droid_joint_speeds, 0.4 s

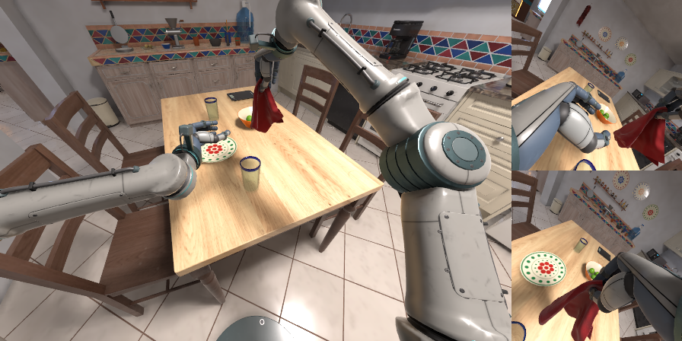R joints 120 17 92 50 -64 -84 43, 695 -42 362, 17 6 -98, 93 31 18, 0, tips 17 43 119, 21 58 122, 4 58 122, -12 53 120, -28 55 107. L joints 132 60 60 132 6 65 -21, 580 87 286, 68 -71 -17, -72 -69 -3, 43, tips 15 -18 122, 21 -76 123, 4 -76 123, -13 -77 119, -28 -79 107. Torso joints 648. Camera 132 -3 539, 73 -3 -69, -4 -100 0

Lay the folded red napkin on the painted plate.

[0.15, -0.14, -0.16, 0.05, -0.16, -0.24, 0.78, 1.00, 0.000, 0.000, 0.000, 0.000, 0.000, 0.000, 0.000, 0.000, 0.000, 0.000, 0.000, 0.000, 0.000, 0.000, 0.000, -0.11, -0.67, -0.14, -0.13, -0.87, 1.10, 0.21, 0.55, 0.000, 0.000, 0.000, 0.000, 0.000, 0.000, 0.000, 0.000, 0.000, 0.000, 0.000, 0.000, 0.000, 0.003, 0.000, -0.003]
